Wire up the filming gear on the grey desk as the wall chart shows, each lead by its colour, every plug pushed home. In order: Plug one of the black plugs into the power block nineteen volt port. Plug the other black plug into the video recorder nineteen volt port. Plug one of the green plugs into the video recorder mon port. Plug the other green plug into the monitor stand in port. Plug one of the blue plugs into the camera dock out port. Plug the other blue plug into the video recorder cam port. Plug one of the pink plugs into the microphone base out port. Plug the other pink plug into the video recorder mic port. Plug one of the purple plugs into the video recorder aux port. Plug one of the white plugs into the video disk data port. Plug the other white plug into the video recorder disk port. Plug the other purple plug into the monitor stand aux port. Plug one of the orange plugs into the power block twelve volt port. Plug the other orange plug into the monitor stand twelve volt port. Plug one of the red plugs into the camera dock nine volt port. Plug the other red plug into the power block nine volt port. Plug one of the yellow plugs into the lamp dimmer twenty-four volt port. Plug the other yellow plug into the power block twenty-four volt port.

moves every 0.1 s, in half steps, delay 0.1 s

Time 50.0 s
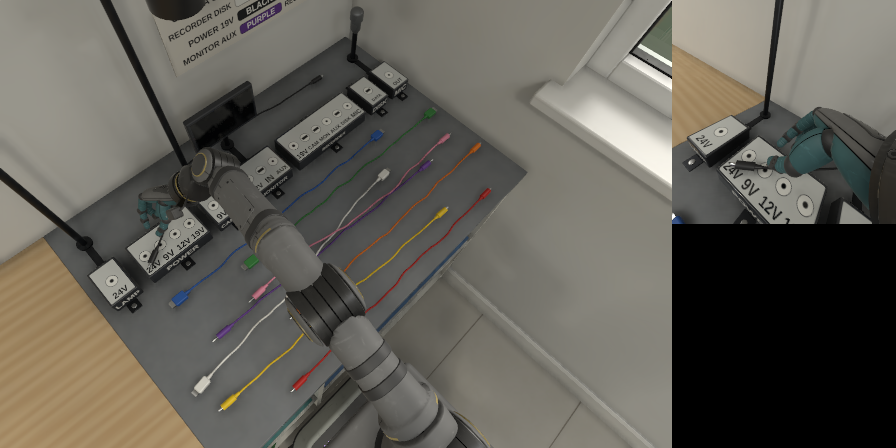C564 R418691341472585455415500553008t513524605i513554605m506536562e502639289

Rt500474501i499528500
Rt500470498i500529497
Rt500477497
hold
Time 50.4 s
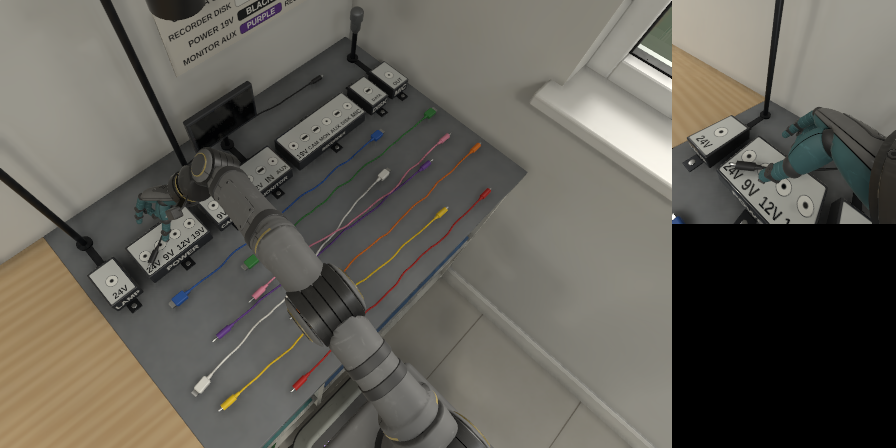C564 R418691341472585455415500553043t512502606i512580606m505536562e502639289

Ri501503499
hold
Rt500505501i500496501
Rt501509499i500489497
Rt501513495i500483489
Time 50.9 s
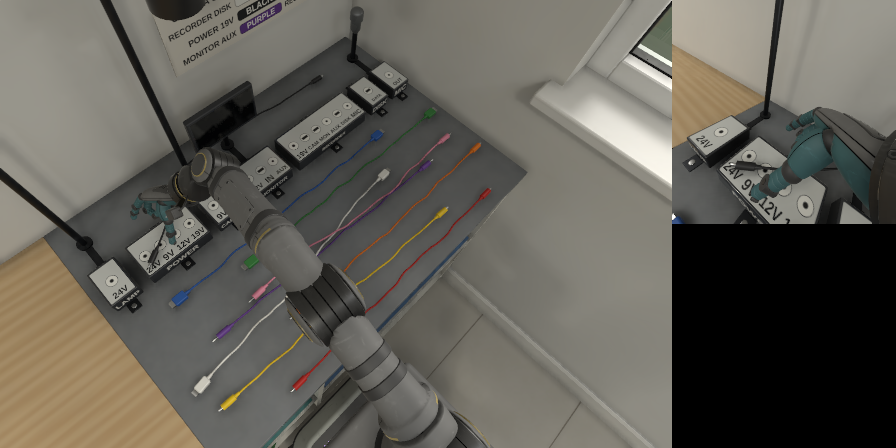C564 R418691341472585455415500553059t512491604i513588604m505536562e502639289

Rt500513488i500485487
Rt500511488i501490490
Rt500511491i501490496
Rt500511495i501490499
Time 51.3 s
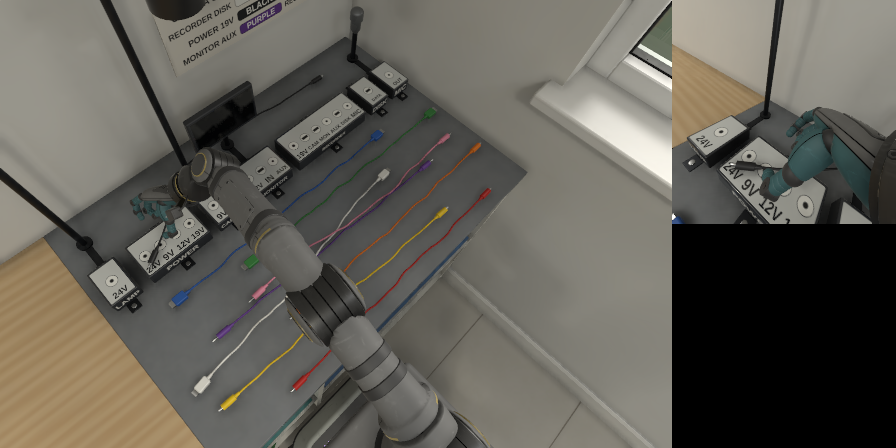C564 R418691341472585455415500553033t513507595i513568592m505536562e502639289

Rt500510498i500495500
Rt500504499i500495500
Ri500496500
hold
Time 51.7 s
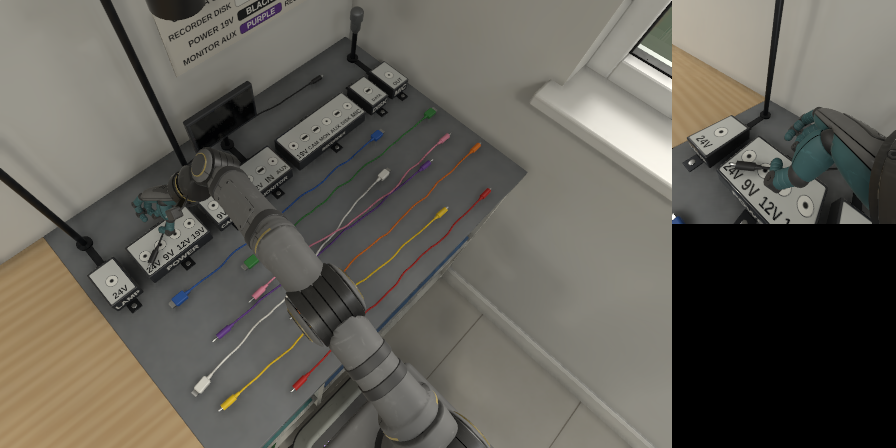C564 R418691341472585455415500553018t513518590i514560591m505536562e502639289

Rt500501500
Rt501504500
hold
Rt500501500i500498500
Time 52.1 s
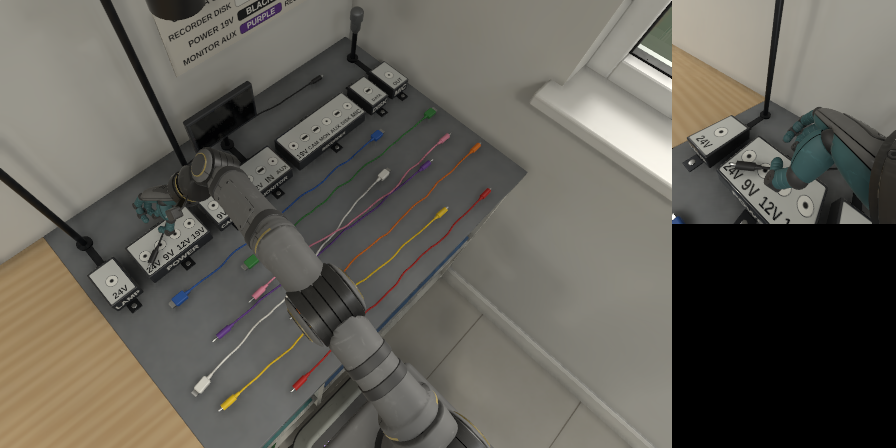C564 R418691341472585455415500553015t513519590i514557591m505536562e502639289

Ri500501500
Rt500501500i500499500
Ri500501500
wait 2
R499508492500496500500
R497518482502490500500
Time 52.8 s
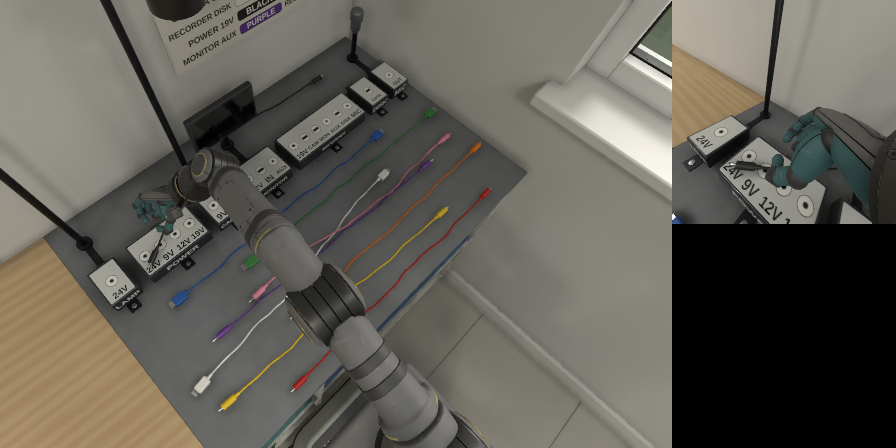C564 R418691341472585455415500553012t514522590i514557591m505536562e502639289

R496532472502480500500
R495540467500472502500
R493546465500470500500
R493548467500474500500
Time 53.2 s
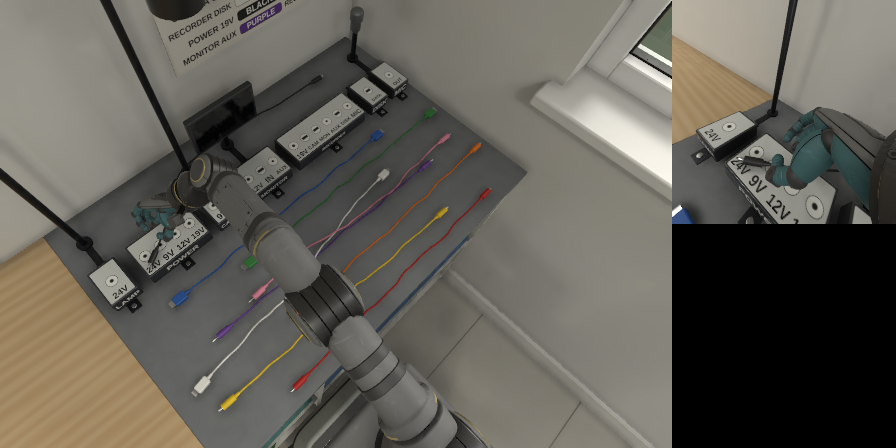C564 R418695338476585453411500546012t514522590i514557591m505536562e501641290

R494544471500482500500
R496540478
R499532486
R501524492
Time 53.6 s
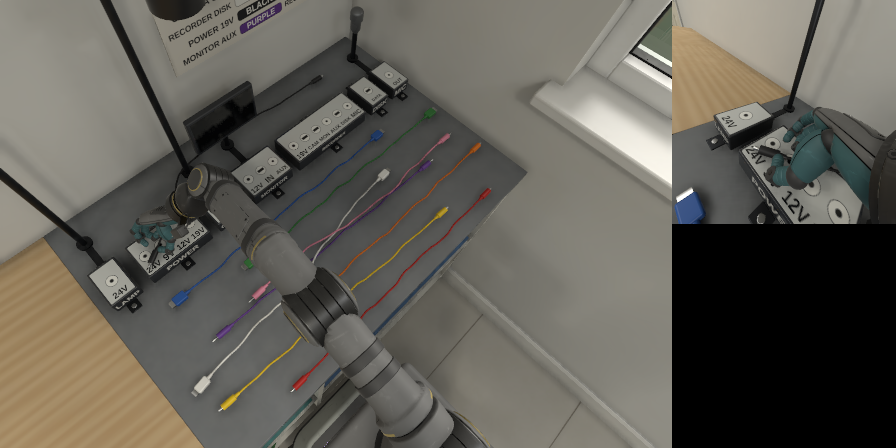C564 R417702333481585451407500536012t514522590i514557591m505536562e500646291

R500516498
R500508500
hold
hold
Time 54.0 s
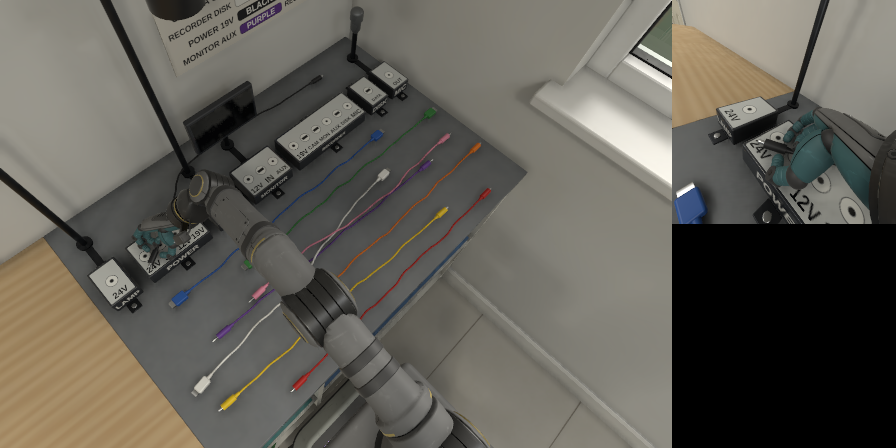C564 R416705332481585451406500535012t514522590i514557591m505536562e500647291

hold
Rt501504500i501496500
Rt501505500i501495500
hold
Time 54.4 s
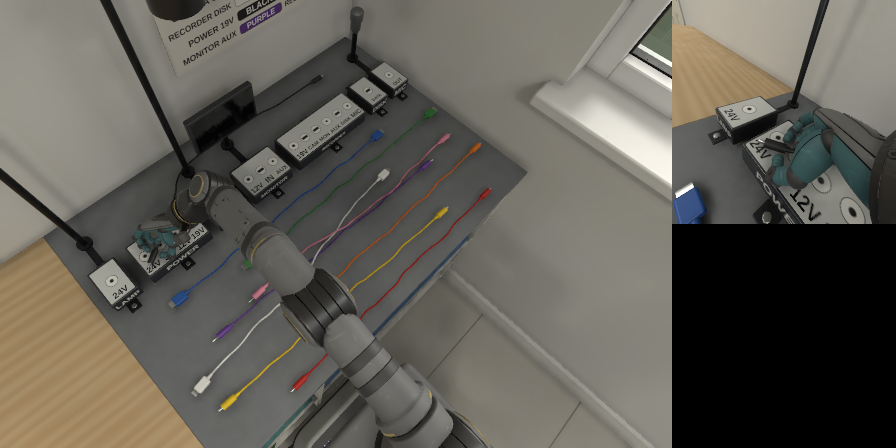C564 R416705332481585451406500535011t514522590i515556592m505536562e500647291

Ri500495500
Ri500495500
Rt500501500i500495500
Rt500499500i500499500
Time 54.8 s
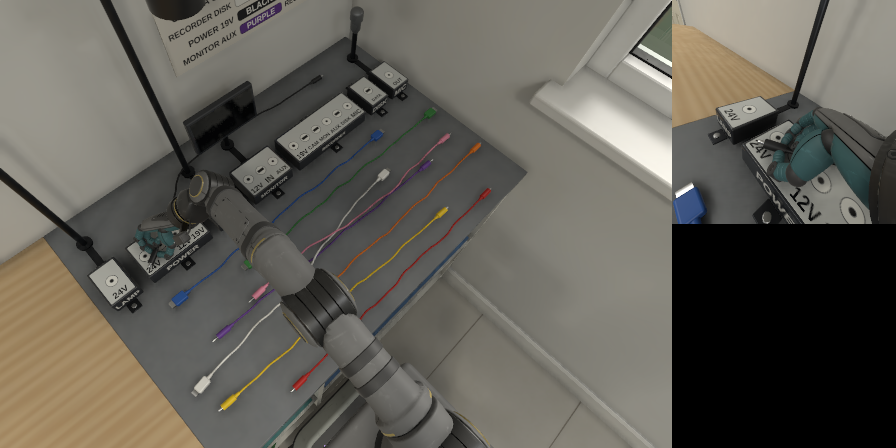C564 R416705332481585451406500535004t515527590i515550592m505536562e500647291

Rt500500499i500499499
Rt500502498i501498498m500500497
hold
R502496500t500504499i500496499
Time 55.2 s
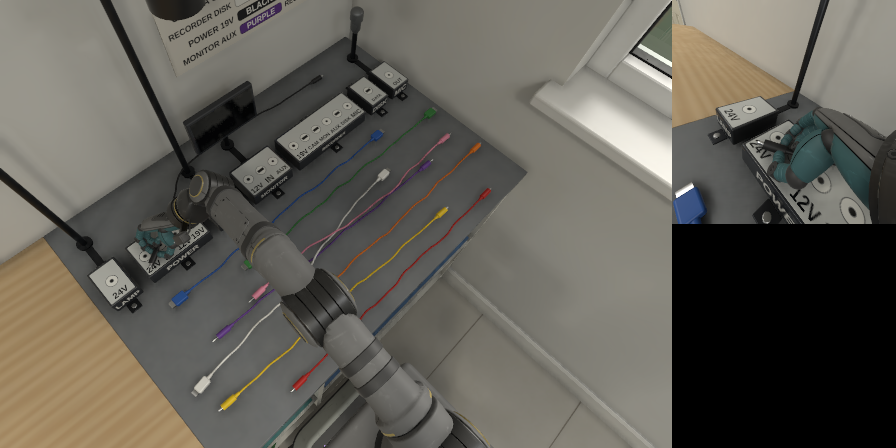C564 R416705332481585451406500535004t515526590i515549591m506536561e500647291

R502492500i500496499m500500497
R502482500
R500468500t501504499m500500497
R500450500m500500497
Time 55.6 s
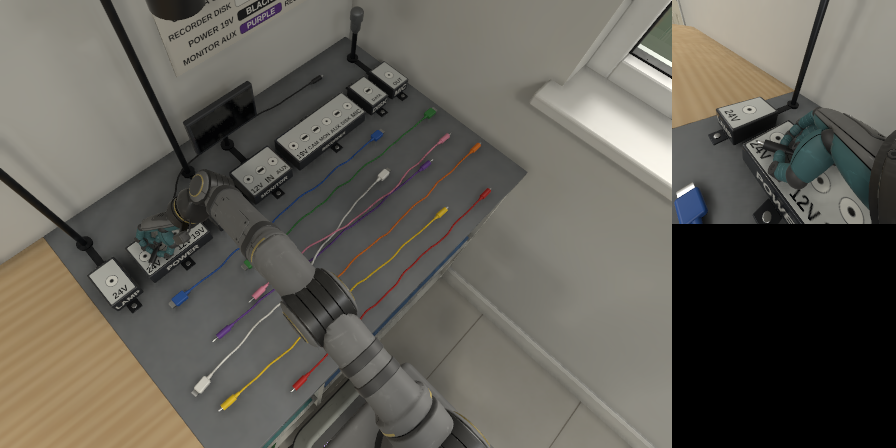C564 R417705332481585451406500535003t515527590i515548591m506537558e500647291

R500424500
R502408500
R502404500
R502418500
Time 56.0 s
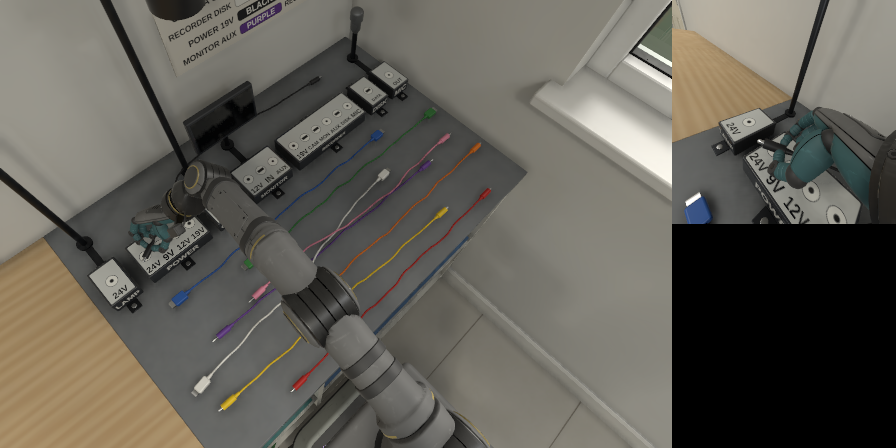C564 R416695332481585451406500535002t515527590i515548592m506537555e500643290

R502442500
R500462500
hold
hold
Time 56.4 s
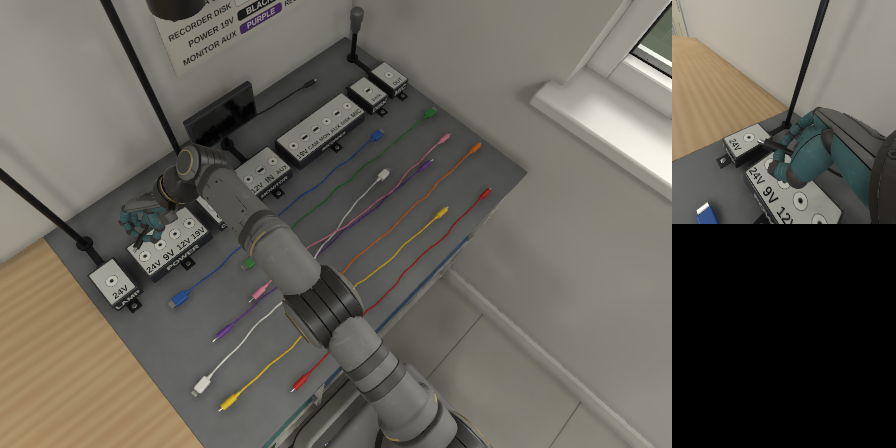C564 R417685332481585451406500535002t515527590i515548592m506537555e501639289

hold
hold
R508498505504500500500
R515496507510500501500t501510496i502491496
R521492510522502500500t502517491i504484490m500501501e506444474
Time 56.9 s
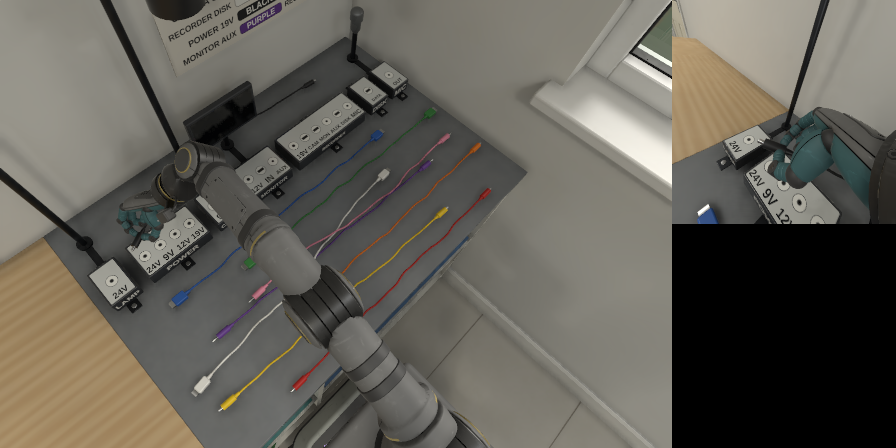C564 R416684332481585451406500535002t515527590i515548592m506537555e501639289

R525490510530502498500t503523485i505480484m500501500
R525490510540502497500m500501499
R527490510546502498500t503522486i505480485m500501498
R525490510552502496500t502518490i504483489m500500498
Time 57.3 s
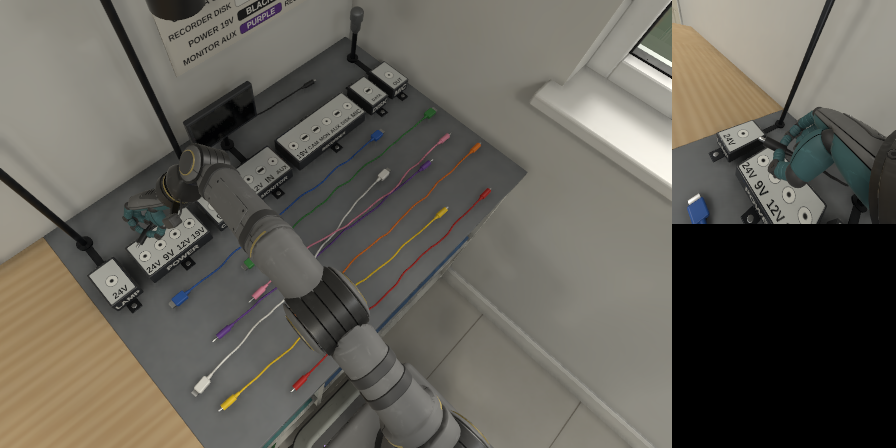C564 R420683334481591462407496536001t516528590i515547592m506537555e502630285

R523492508555500494500t501513493i503487492m500500498
R522492506555498492500t500511494i502489493
R520494506553494492500t501512493i503488492
R518494503553492490500
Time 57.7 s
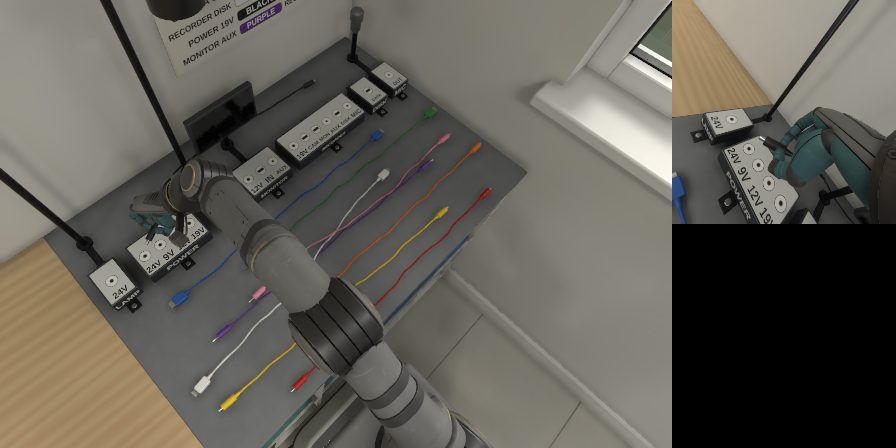C564 R423682336483598488407488534001t516529591i516547592m506538552e505620277

R518496505553490490500
R516496503551488488500i503488493
R518496505551486488500
R516498505549482488500
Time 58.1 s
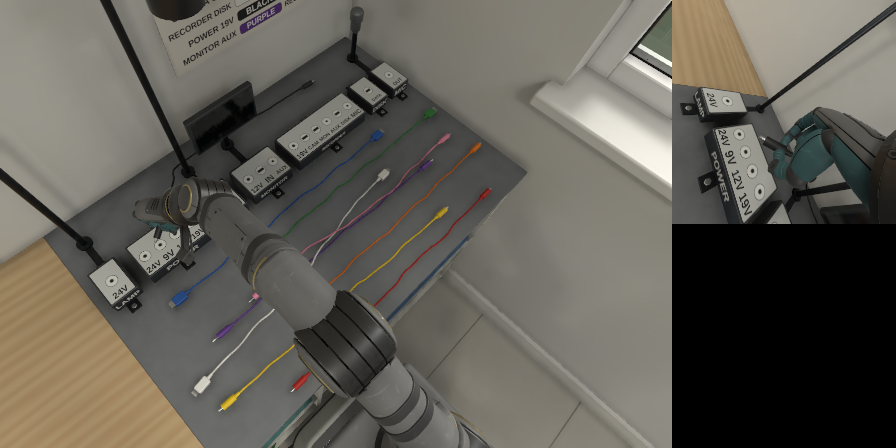C564 R426682338488598515405485526001t516528590i515547592m506538552e507614272

R516500505547478488500
R515500507545476488500
R517500507545472488500
R517500507543470487500
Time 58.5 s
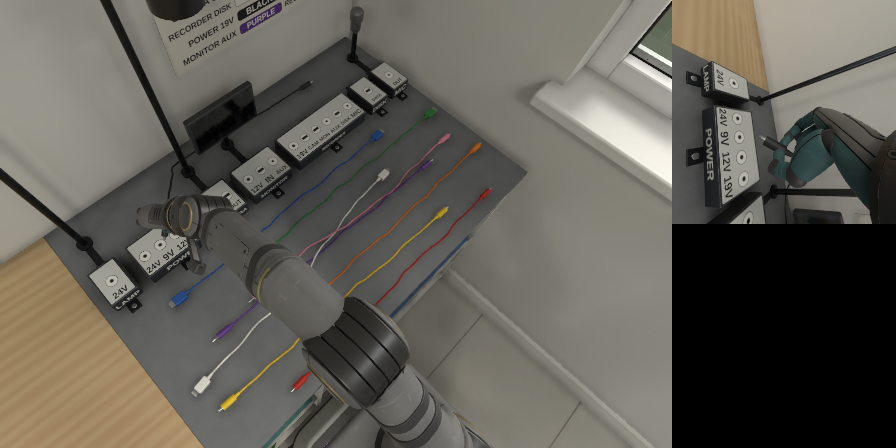C564 R428682339492592538402487512001t516528590i515547592m506538552e509611270

R517502509541466487500
R517502509537464489500
R517504511533460491500
R519504512531456494500
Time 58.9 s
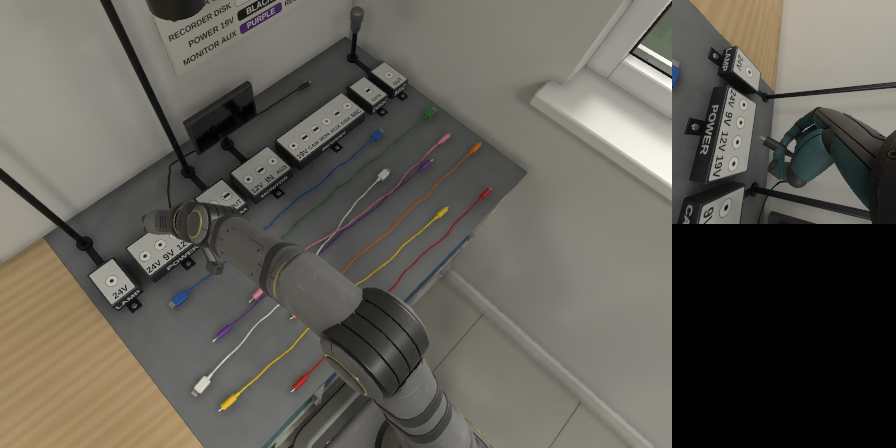C564 R431682341490583556400493493001t516528590i515547592m506538552e514609272

R521504514528454496500
R521504516526452500500e565520563
R521504520524452502500t501514493i503487492e559526561
R518508522520450504500t501516491i503485490
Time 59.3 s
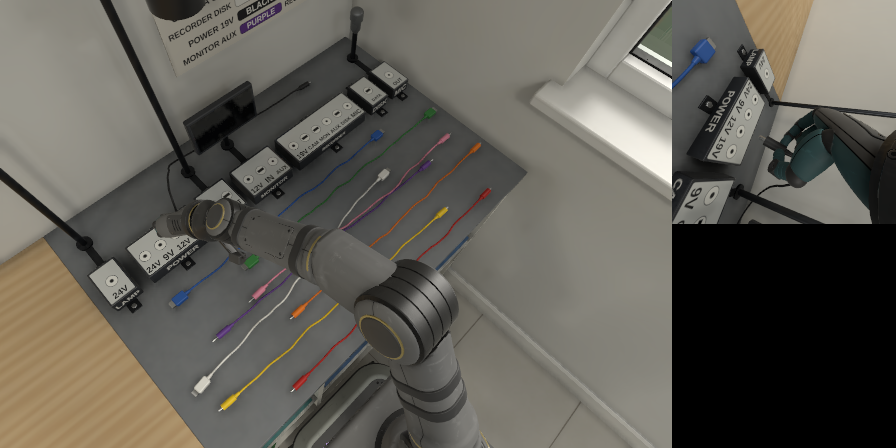C564 R433682343479574564405499470001t516528590i515547592m506538552e524611281

R516512523518450505500t501518489i504483488
R514520525515448509500t502520487i505481486
R510526525513450511500t503522485i505479484
R504534526509458511500t502523484i505479483
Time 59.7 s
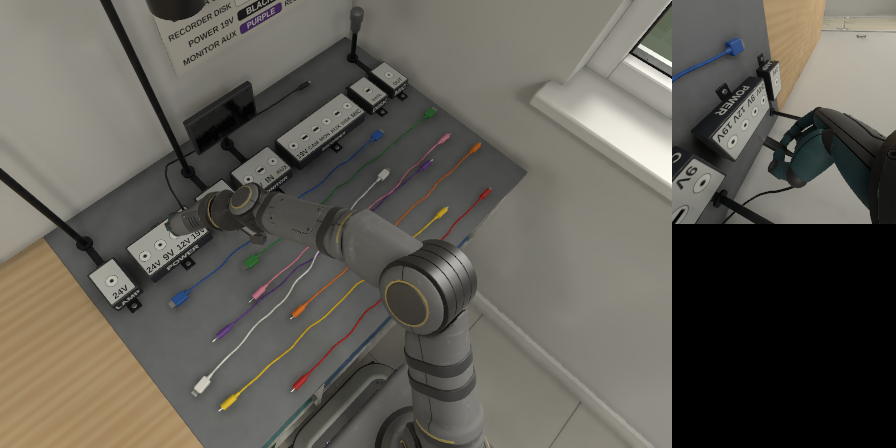C564 R435684346461567563415502447001t515528590i515547592m506538552e531616290

R496540524507468509500e512566551
R490540519t502520487i505481486e505560542
R489538517502490504500t501516491i503485490
R491526511t500511494i502489493
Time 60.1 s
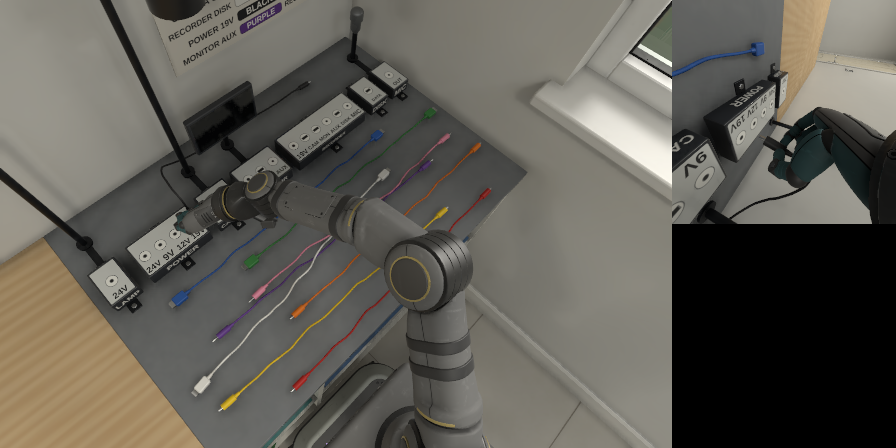C564 R435689349446562557427501431001t515529591i515547592m506538552e533625298

hold
hold
hold
hold
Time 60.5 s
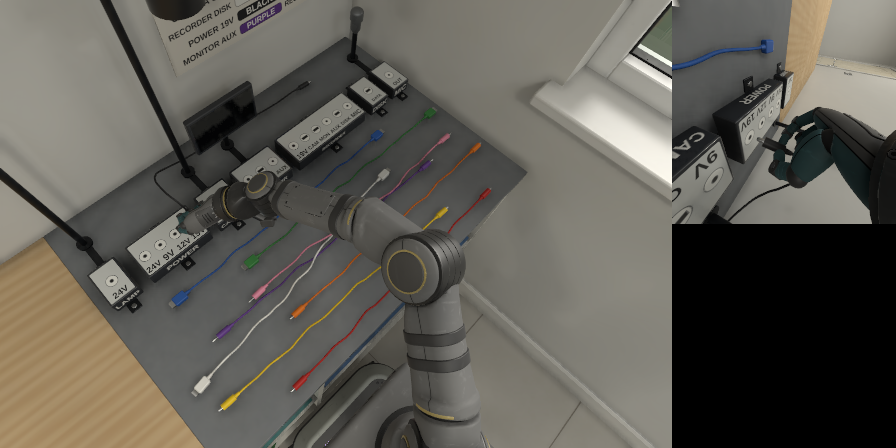C564 R433693350445561556429500430002t514528591i518547592m506538552e533630300

hold
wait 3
R496504502503502508500t503512493e517520513
R490508501505506516500
R486512503506508525500e551570536
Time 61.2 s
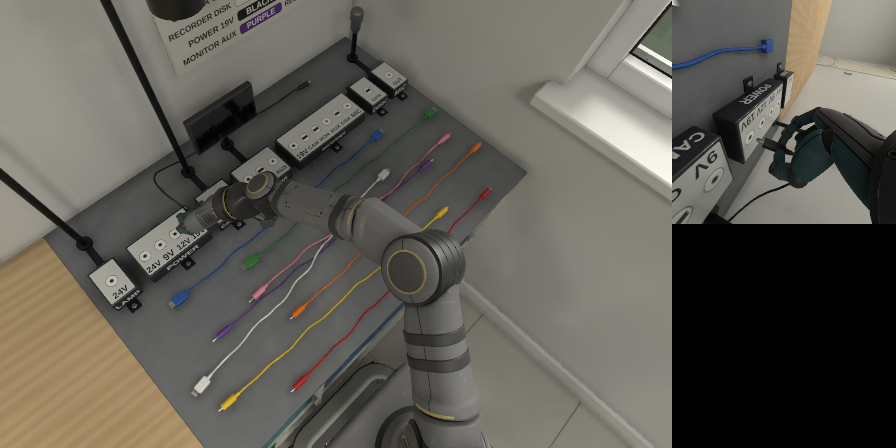C564 R433693350444561557428500430002t514528591i518547592m506538552e534630300

R484512503508510529500e557588539
R484512503510508531500t502513493i500488492e557608539
R484510505510510529500t503516491i501486490m500500501e554616530
R486512505506506523500t503518489i502484488
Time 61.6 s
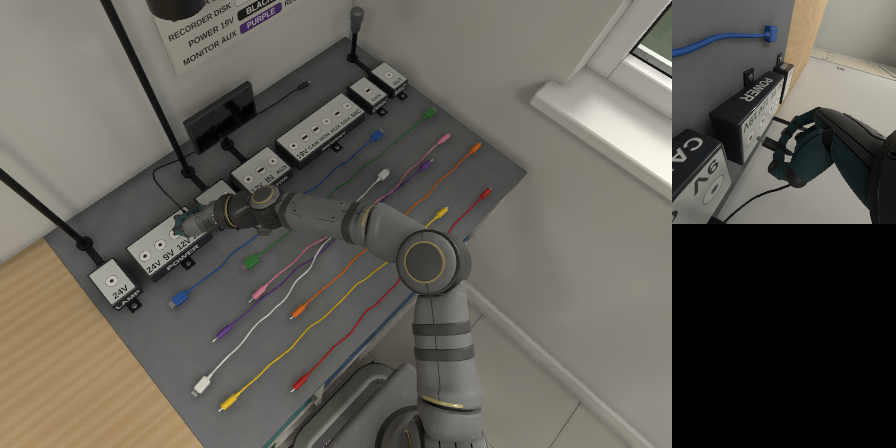C564 R431695351440551561426493433002t515528591i518547592m506538552e541641306

R490512505t503520487i504482487
R494510504502502506500t503522486i505481486
R500510502i505481485
R508506499t502518489i504484488m500500499
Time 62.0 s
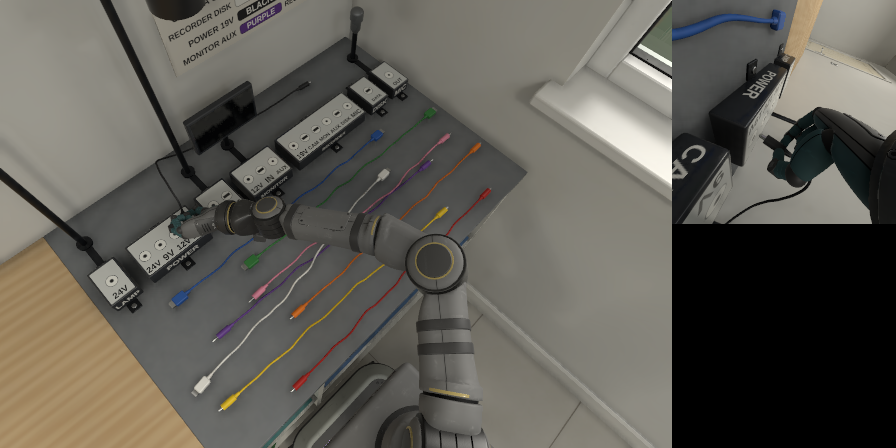C564 R429696351437544564425488435001t516529590i515547592m506538553e545653308

R512504497t501513493i503487492e520514500
R508502499t500511494i502489493e512514501
R500504500
R494508502
